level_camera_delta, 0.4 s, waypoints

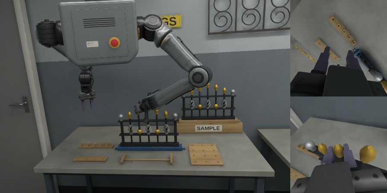R -70 431 1376, -34 46 82, 92 0 39, 26. L -404 394 1392, -9 98 18, 88 0 48, 44. Base. Camera 1468, -1 24 97, 100 6 0

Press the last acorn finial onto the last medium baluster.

R500512495496499498474 L500500500 B500500500
